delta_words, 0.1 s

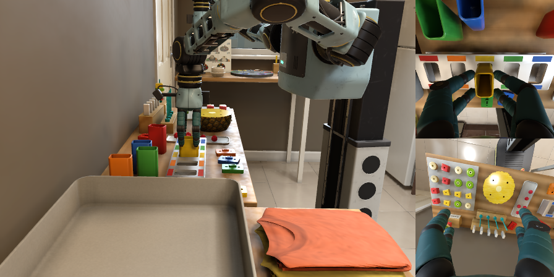R -23 82 1388, 0 100 0, 16 0 -99, 112, tips 19 -66 131, 19 66 131, -19 66 131, -19 -66 131. L -43 276 901, 0 100 -1, 2 1 100, 29, tips 19 21 131, 19 -24 131, -19 -23 131, -19 23 131. Base. Camera 367, 0 29 96, 100 -1 0

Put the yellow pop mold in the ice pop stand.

R right 0t500500500i500500500m500500500r500500500 L right 9 up 30 near 9 ccw 4 open 10t500508500i500493500m500493500r500507500
